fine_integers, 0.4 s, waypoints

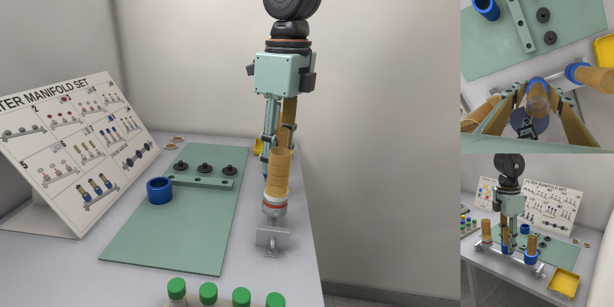R 552 -309 108, 0 0 -100, -48 -88 0, 58. Camera 581 267 389, 13 -90 -43, -99 -15 2
55184,-30930,10792,30430,-7772,-39,5819

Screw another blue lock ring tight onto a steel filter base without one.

55187,-30928,10792,26206,-17322,-46,4868
